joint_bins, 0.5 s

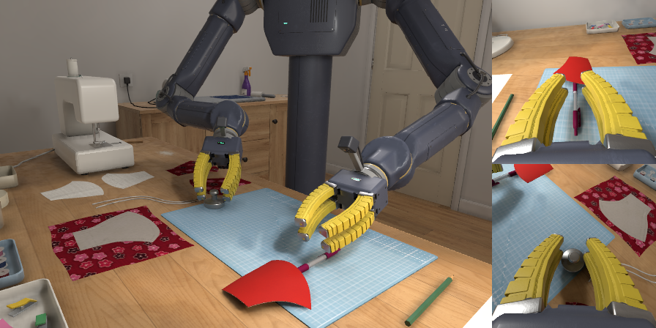R joints 27 26 -62 100 9 -67 -101, 622 -79 37, 80 17 -58, 21 -98 0, 38. L joints 39 30 -62 68 -28 -8 -95, 786 176 58, 85 -42 -31, -44 -90 0, 25. Camera 1312 265 311, -90 -35 -26, -36 93 0

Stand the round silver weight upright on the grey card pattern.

128 128 128 128 128 128 128 1 128 128 128 128 128 128 128 57
